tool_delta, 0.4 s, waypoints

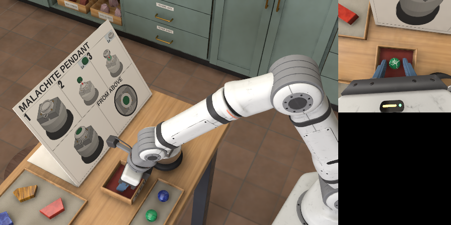R -125 1016 619, -38 92 11, 27 0 96, 46. Camera 1039, 0 76 65, 100 0 0

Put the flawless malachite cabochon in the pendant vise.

R510496463500500499500
